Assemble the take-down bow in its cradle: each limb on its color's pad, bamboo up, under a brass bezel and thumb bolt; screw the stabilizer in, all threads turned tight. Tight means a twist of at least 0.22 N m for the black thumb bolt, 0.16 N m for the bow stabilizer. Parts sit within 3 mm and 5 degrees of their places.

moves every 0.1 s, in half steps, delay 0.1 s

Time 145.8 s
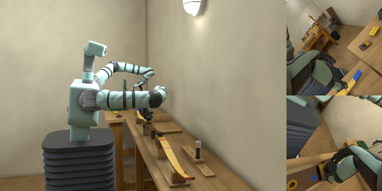C511 R509610646500600501416500554040t512512605i518565605m503565605e514561565 L489591749501600501598499518058t513496605i517426605m503425606e442533739

R499496497498386499500
R497496497498388499500
R497496497498388499500
R499496497499386497500 L497496497
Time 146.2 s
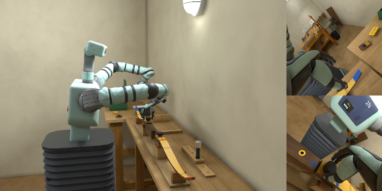C511 R509610646499600501402500482040t513512605i518566605m503565605e511555582 L489591749501600501598499518058t513496605i517426605m503425606e442533739

R501496496499386497500
R501496496499388497500
R500496496500388496500
R500496496500386496500
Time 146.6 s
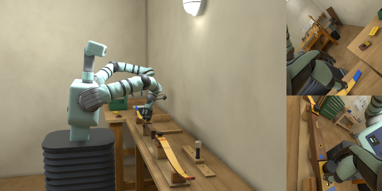C511 R509610646499600501459501409040t513512605i518566605m503565605e498543602 L489591749501600501598499518058t513496605i517426605m503425606e442533739

R500496496497386497500
R499496497499386497500
R501498498499388497500
R501498498501388498500
